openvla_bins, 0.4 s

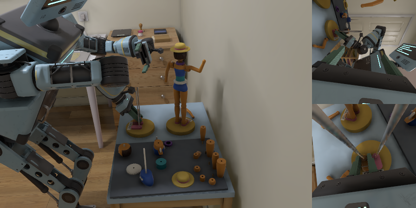R -77 65 1299, 66 68 31, -10 49 -87, 20. L -77 -219 1416, -15 54 -82, -27 -83 -50, 110. Base. Camera 741, -5 -87 -49

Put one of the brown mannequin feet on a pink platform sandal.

128 133 131 128 128 128 42 128 128 128 128 128 128 255 128 128 128
